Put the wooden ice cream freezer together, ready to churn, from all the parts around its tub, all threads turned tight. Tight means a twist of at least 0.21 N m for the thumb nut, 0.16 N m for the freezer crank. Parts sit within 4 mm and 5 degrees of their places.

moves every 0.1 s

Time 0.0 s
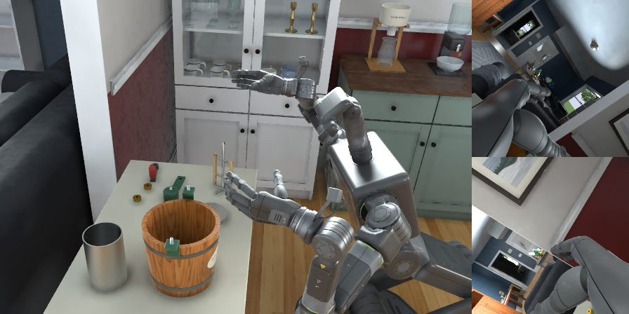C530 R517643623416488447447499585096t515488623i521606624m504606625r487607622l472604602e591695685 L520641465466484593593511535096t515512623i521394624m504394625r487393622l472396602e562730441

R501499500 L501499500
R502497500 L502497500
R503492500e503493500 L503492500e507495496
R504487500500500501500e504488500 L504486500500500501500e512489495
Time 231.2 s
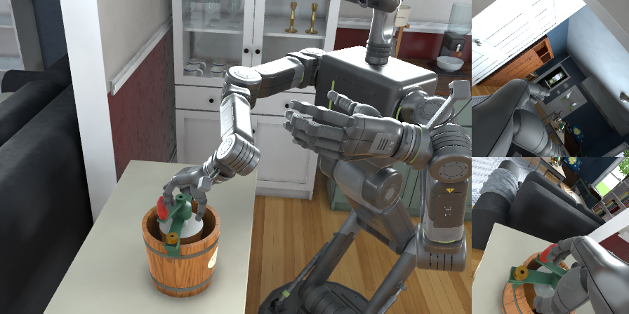C530 R478668469488599506411487543061t515509624i524585625m506585625r490541566l478539560e512615533 L539575416426484566565511575096t515512623i521394624m504394625r487393622l472396602e614656428

R455500529500495502500e474503528
R463499538e473495535
R474500546e471493541
R486497551
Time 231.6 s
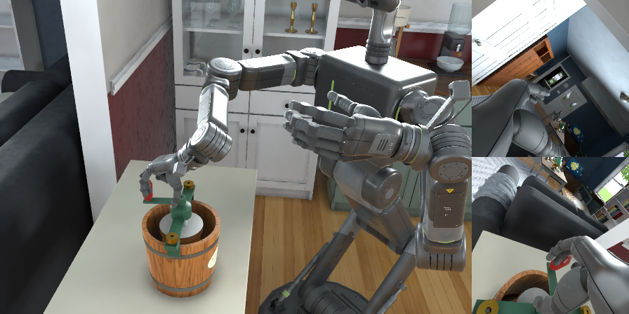C530 R464668481487599506410486541061t515509624i524585625m506585625r490541566l478539560e500615548 L539575415426484566565511575096t515512623i521394624m504394625r487393622l472396602e614656428

R498499554
R512500552e480491548
R524498548e488479541
R537499539e496469527
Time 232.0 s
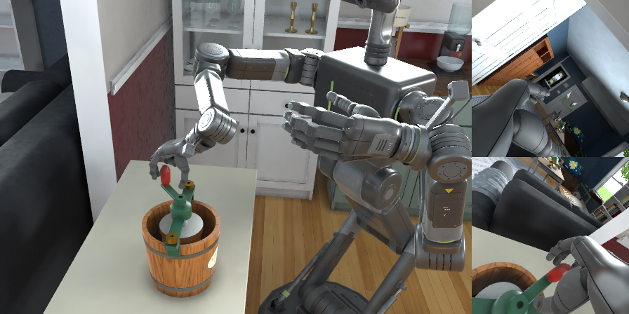C530 R468668504486599505410486541061t515509624i524585625m506585625r490541566l478539560e491611567 L538575416426484566565511575096t515512623i521394624m504394625r487393622l472396602e614657428

R545497529e503462513
R551501517e508467497
R553499505e513470482
R552499491e517477469
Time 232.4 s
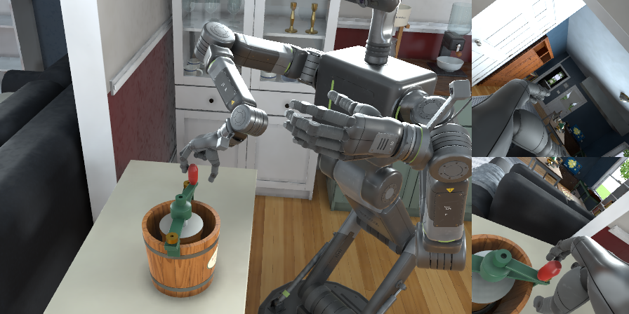C530 R488668510486599505410486541062t515509624i524585625m506586625r490541566l478539560e493597568 L539575416426484566565511575096t515512623i521394624m504394625r487393622l472396602e614656428

R548499479e518490461
R541499467e519500457
R533499459500500499500e521506455
R520499453e522510457
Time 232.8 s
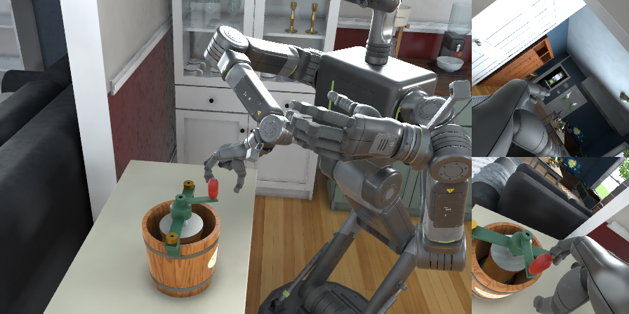C530 R503668499487599505410486541062t515509624i524586625m506586625r490541566l478539560e501595552 L539575415426484566565511575096t515512623i521394624m504394625r487393622l472396602e614656428

R508499450e518522462
R493498450e513534469
R482499453e511539474
R469499460i500499500e511537480
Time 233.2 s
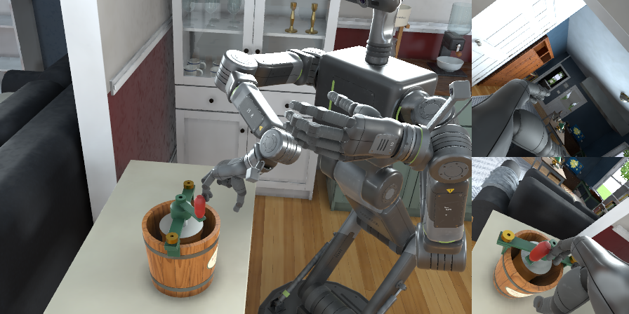C530 R501668476488599506410487541062t515509624i524585625m506586625r490541566l478539560e508607538 L539575415426484566565511575096t515512623i521394624m504394625r487393622l472396602e614656428

R459499469e510529485
R451500482e507518489
R448498493e502512497
R448498506i500501500e494509506
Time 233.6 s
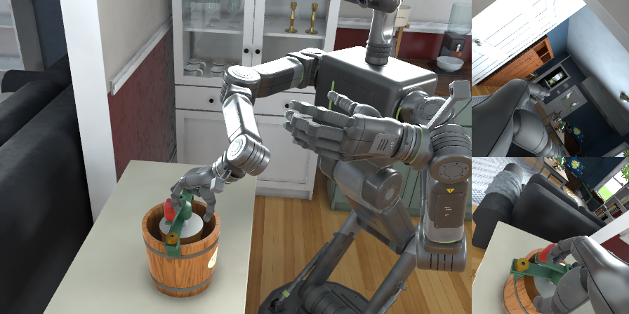C530 R482668468488599506410487541061t515509624i524584625m506585625r490541566l478539560e511615534 L539575415426484566565511575096t515512623i521394624m504394625r487393622l472396602e614656428

R449499519e485506515
R455499531e477499526
R463499540e472495536
R475498548e470491544
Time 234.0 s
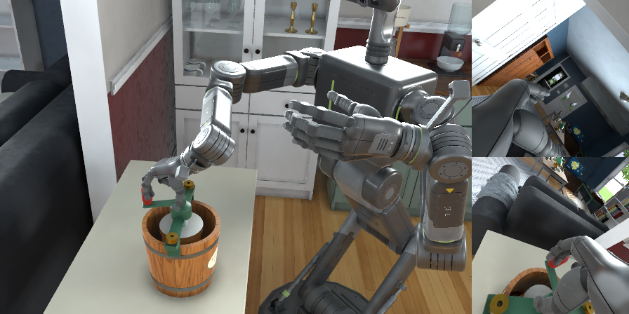C530 R465668480487599505410486541061t515509624i524585625m506585625r490541566l478539560e502616544 L539575416426484566565511575096t515512623i521394624m504394625r487393622l472396602e614656428

R488499552
R502498553
R514499552e481492547
R527498545e489479537 Le498501499
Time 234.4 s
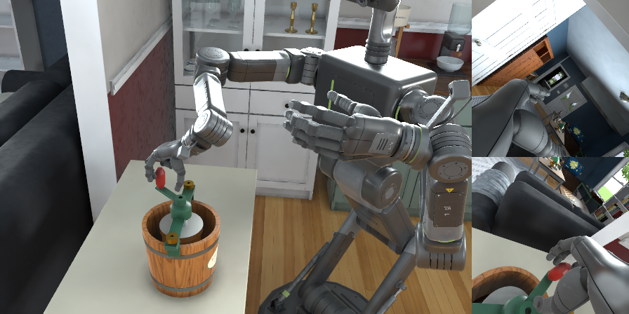C530 R466668501487599505410486541061t515509624i524585625m506585625r490541566l478539560e491613564 L539575416426484566565511575096t515512623i521394624m504394625r487393622l472396602e615656428

R538499538e497469524
R547499526e504463509
R552499515e510464493
R553499501e516466477
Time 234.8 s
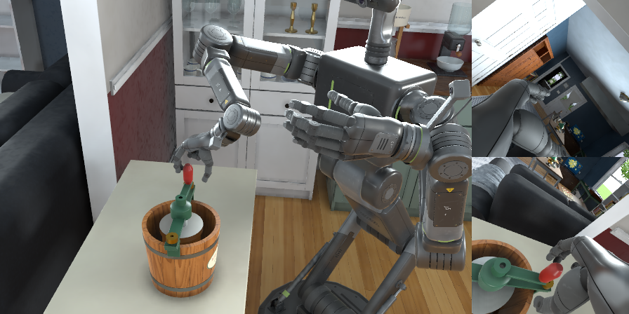C530 R484668511487599504410486541062t515509624i524585625m506586625r490541566l478539560e492599570 L539575416426484566565511575096t515512623i521394624m504394625r487393622l472396602e614656428

R552499490e518479466
R546499476e517494461
R539499468e518503458
R529499464
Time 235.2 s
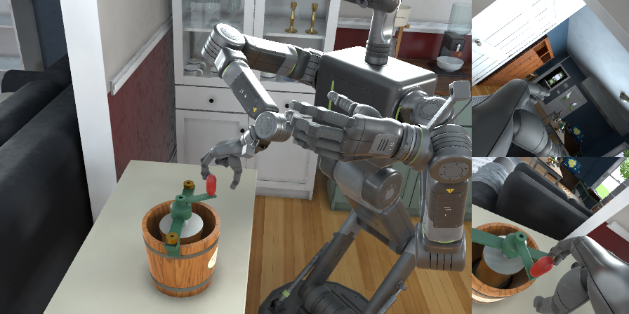C530 R502668501487599505410486541062t515509624i524586625m506586625r490541566l478539560e499595555 L539575415426484566565511575096t515512623i521394624m504394625r487393622l472396602e614656428

R519499467i500499500
R509499480
R503499494
R500499501
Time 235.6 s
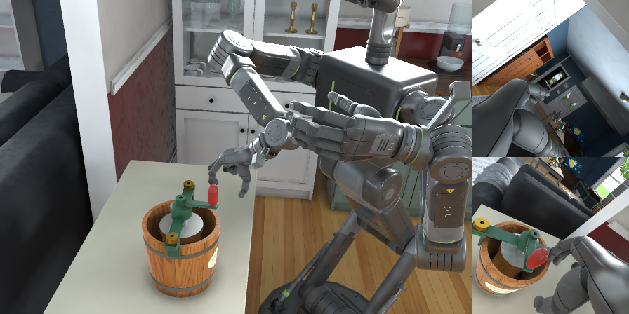C530 R506668493487599506410486541062t515509624i524585625m506586625r490541566l478539560e504597547 L539575415426484566565511575096t515512623i521394624m504394625r487393622l472396602e614656428

hold
hold
R500500489
R500502476e508513483
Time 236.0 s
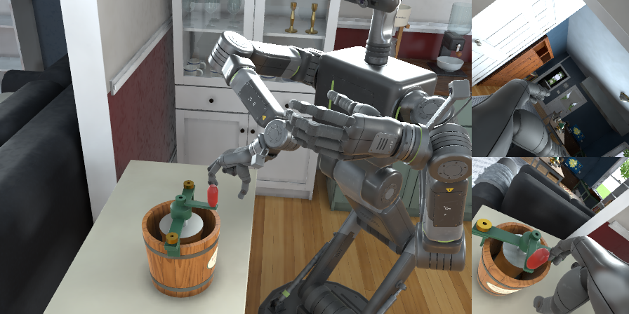C530 R505668490487599505410486541062t515509624i524586625m506586625r490541566l478539560e505597546 L539575416426484566565511575096t515512623i521394624m504394625r487393622l472396602e614656428

R494501464e509527477
R486500459e509535477
R476499461e510535480 Le500500500
R468499467e510532484
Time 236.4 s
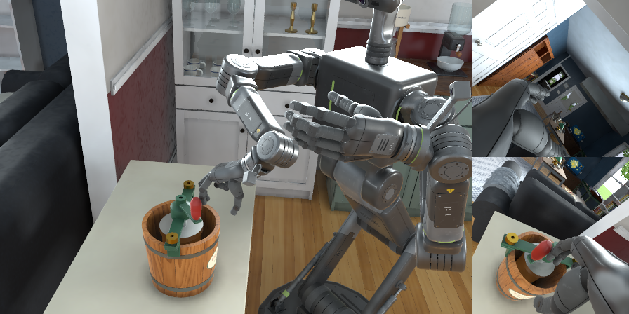C530 R499669474488599506410487541062t515509624i524585625m506586625r490541566l478539560e509609537 L539575415426484566565511575096t515512623i521394624m504394625r487393622l472396602e614656428

R460499477e508525488
R455499486e507512491
R452499496e501509499
R452498506e494509506
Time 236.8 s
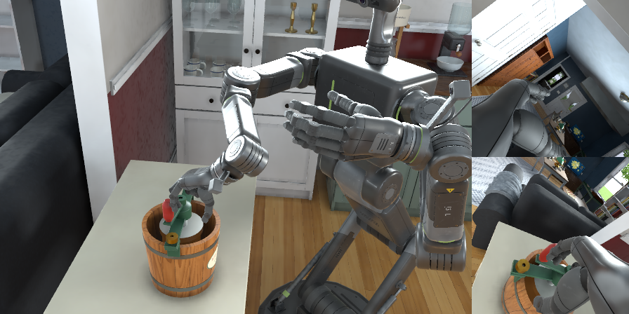C530 R481669468488599506410487541061t515509624i524585625m506586625r490541566l478539560e511616534 L539575416426484566565511575096t515512623i521394624m504394625r487393622l472396602e614656428

R454499518
R458498527
R466498536m501500500e475492532
R475499543
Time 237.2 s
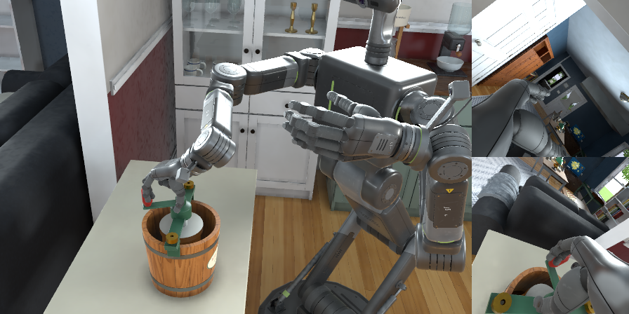C530 R465669479487599505410486541061t515509624i524585625m506585625r490541566l478539560e503617543 L538575416426484566565511575096t515512623i521394624m504394625r487393622l472396602e614656428

R487499548
R497499549
R508498547e481494545
R518499545e487483539 Le501500500
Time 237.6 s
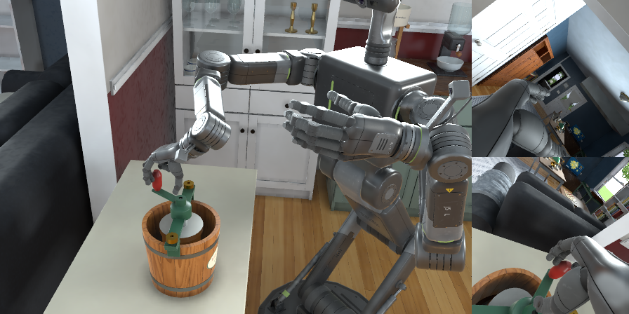C530 R464669498487599505410486541061t515509624i524585625m507585625r490541566l478539560e492614562 L539575416426484566565511575096t515512623i521394624m504394625r487393622l472396602e614656428

R528499539e494472529
R537499532m499501500e500465518
R544499523e505465506
R546499515e510466493
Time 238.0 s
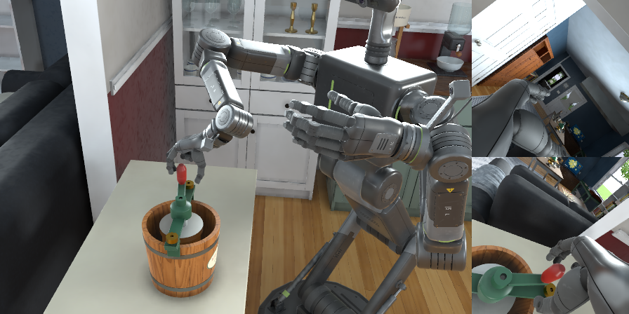C530 R479669510487599505410486541062t515509624i524585625m506586625r490541566l478539560e491602571 L539575416426484566565511575096t515512623i521394624m504394625r487393622l472396602e615656428

R541500505e510478486
R533499499e508490484
R519499498
R507499499
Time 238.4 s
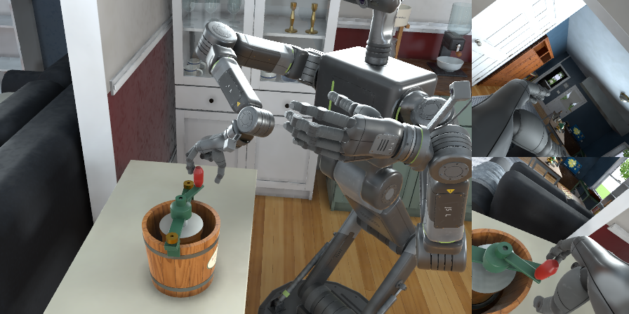C530 R490669510487599505410486541062t515509624i524585625m506586625r490541566l478539560e494596566 L539575415426484566565511575096t515512623i521394624m504394625r487393622l472396602e614656428

hold
hold
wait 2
R501499501
R501499501
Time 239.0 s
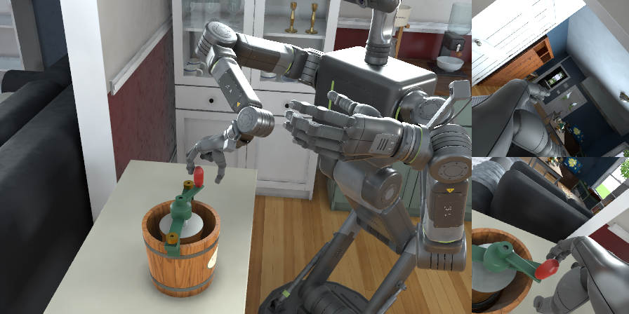C530 R490669510487599505410486541062t515509624i524585625m506586625r490541566l478539560e494596566 L539575416426484566565511575096t515512623i521394624m504394625r487393622l472396602e614656428

R501499501
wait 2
R502499500
R504499499
R506499499e503496495
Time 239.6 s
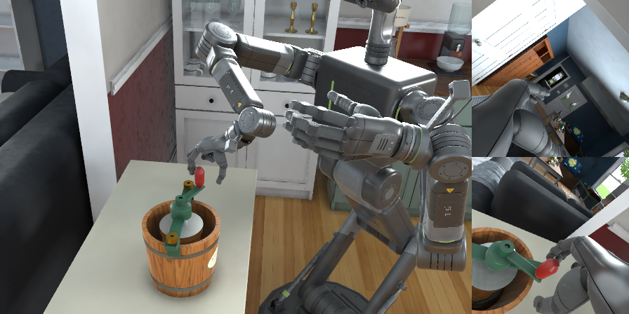C530 R491669510487599505410486541062t515509624i524586625m506586625r490541566l478539560e494596565 L539575416426484566565511575096t515512623i521394624m504394625r487393622l472396602e614656428

R506500500e504494494
R506500499e504494494
R506500499e503497494
R506499499e504497493
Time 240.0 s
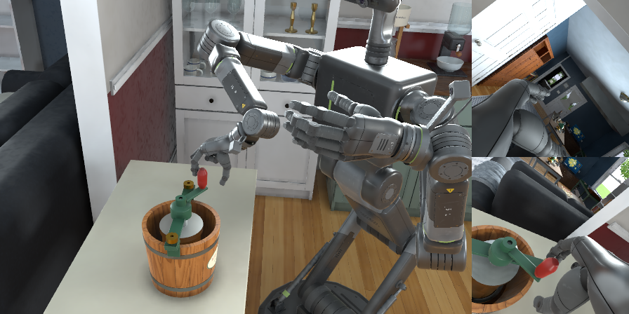C530 R493669509487599505410486541062t515509624i524587625m506586625r490541566l478539560e496594563 L539575416426484566565511575096t515512623i521394624m504394625r487393622l472396602e614656428

R506499499i500498500e503497495
R506499499e504496494
R506499498i499497500e503498494
R506499498
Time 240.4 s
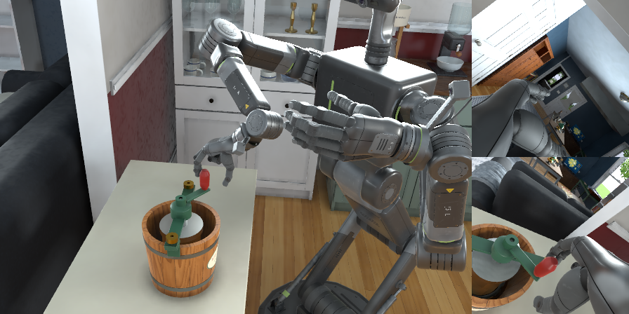C530 R495669508487599505410486541063t515509624i524587625m506586625r490541566l478539560e497593561 L539575416426484566565511575096t515512623i521394624m504394625r487393622l472396602e614656428

R506499498i499496500
R506499498
R506499497
R506499497i499495500
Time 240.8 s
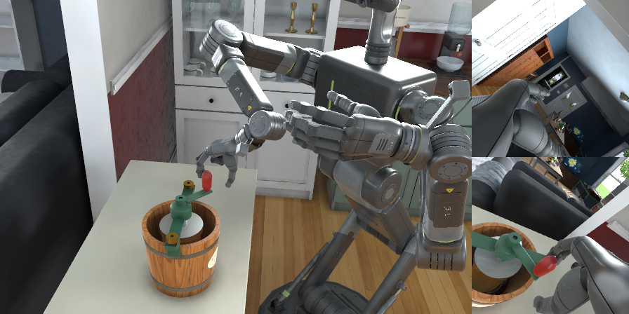C530 R497669506487599505410486541063t515509624i524588625m506586625r490541566l478539560e498593559 L539575416426484566565511575096t515512623i521394624m504394625r487393622l472396602e615656428

R506499497
R506499498i499494501
Ri499493501
R503499500
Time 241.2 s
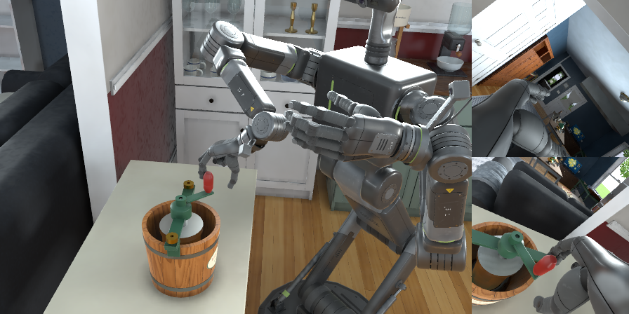C530 R499669505487599505410486541063t515509624i524588626m506586625r490541566l478539560e499593557 L539575416426484566565511575096t515512623i521394624m504394625r487393622l472396602e615656428

Ri499491500
Ri499491500
Ri499490499
R503499500
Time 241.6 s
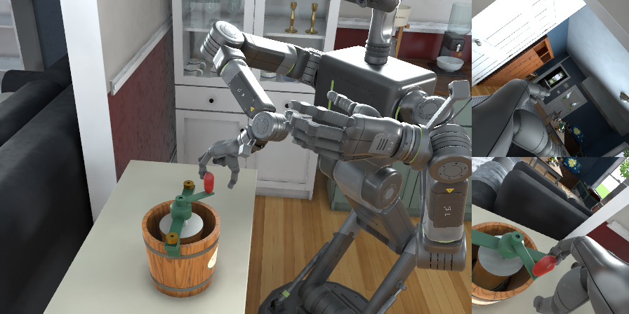C530 R499669505487599505410486541062t515509624i524586625m506586625r490541566l478539560e499593557 L539575416426484566565511575096t515512623i521394624m504394625r487393622l472396602e615656428

R504499499
R505499499
Ri499492500
hold
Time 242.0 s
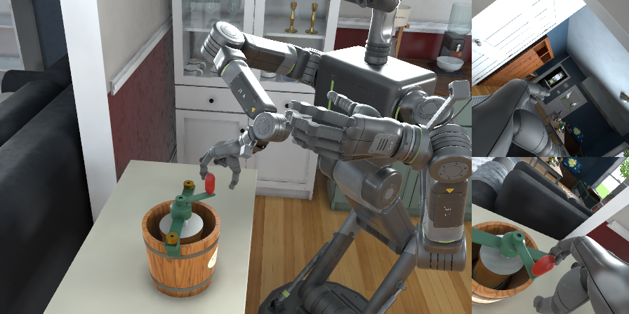C530 R499669504487599505410486541062t515509624i524586625m506586625r490541566l478539560e499594556 L539575416426484566565511575096t515512623i521394624m504394625r487393622l472396602e615656428

hold
R497497506t500497500i499494500m500502500
R492493510t500491501i499501501m500508500
R491480510i499505501
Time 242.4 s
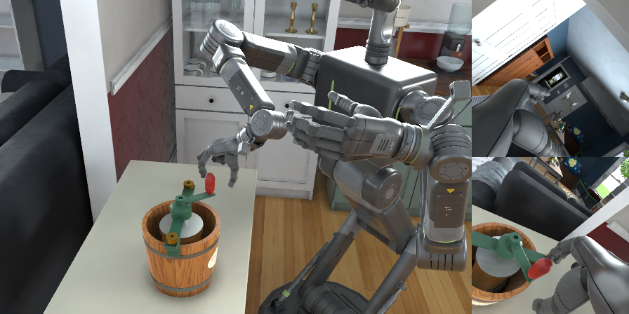C530 R498667506487599505410486541070t515503625i523585626m506591625r490541566l478539560e498593559 L539575415426484566565511575096t515512623i521394624m504394625r487393622l472396602e615656428

R495467509t500494500i500509500e503479514
R504459514i501507499e512462515
R512459524i501505499e519451520
R521468536e517456526
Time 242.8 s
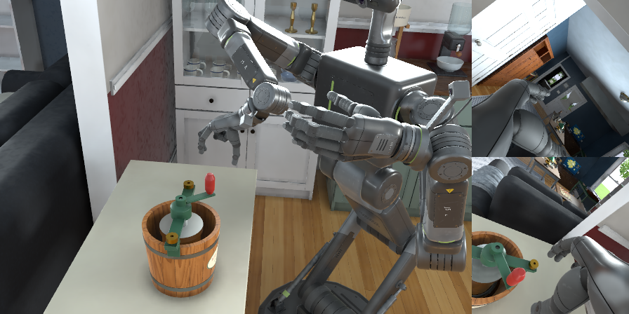C530 R499654511487599505410486541079t515499624i524593625m506594625r490541566l478539560e502579566 L539575415426484566565511575096t515512623i521394624m504394625r487393622l472396602e614656428

R525480543e516463528
R522489540e512474524
R516493531e507485518
R509496517
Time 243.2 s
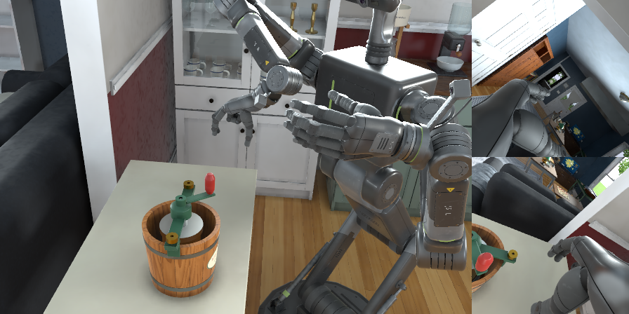C530 R507648528487599505410486541079t515499624i524594625m506594625r490541566l478539560e506568576 L539574416426484566565511575096t515512623i521394624m504394625r487393622l472396602e614656428

hold
hold
hold
hold
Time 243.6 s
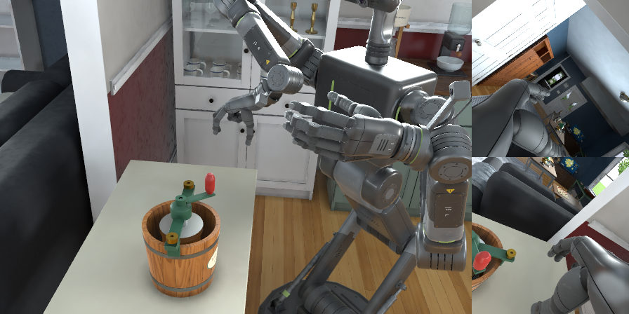C530 R508648528487599505410486541079t515499624i524594625m506594625r490541566l478539560e507567577 L539575415426484566565511575096t515512623i521394624m504394625r487393622l472396602e614656428

hold
hold
R500499503
hold
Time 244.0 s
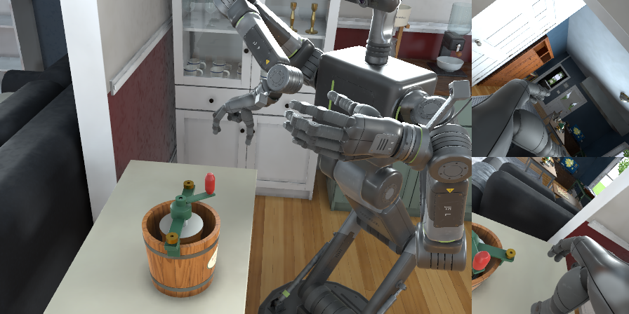C530 R508648528487599505410486541079t515499624i524594625m506594625r490541566l478539560e506567577 L539575416426484566565511575096t515512623i521394624m504394625r487393622l472396602e614656428

hold
hold
hold
hold
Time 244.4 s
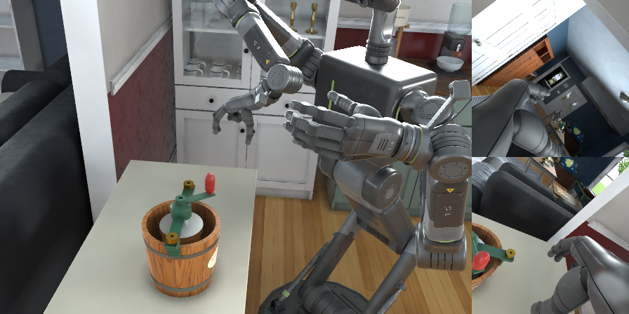C530 R508648528487599505410486541079t515499624i524594625m506594625r490541566l478539560e506567577 L539575416426484566565511575096t515512623i521394624m504394625r487393622l472396602e614656428

hold
hold
hold
hold
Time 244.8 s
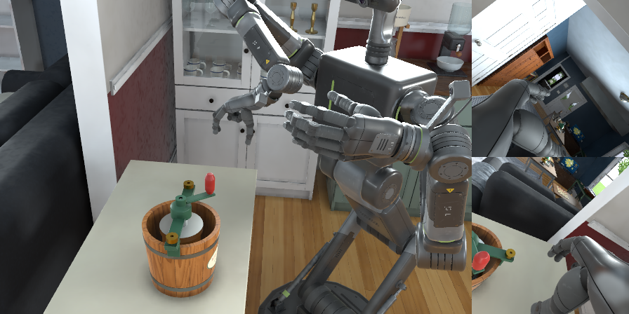C530 R508648528487599505410486541079t515499624i524594625m506594625r490541566l478539560e506567577 L539575416426484566565511575096t515512623i521394624m504394625r487393622l472396602e614656428

done
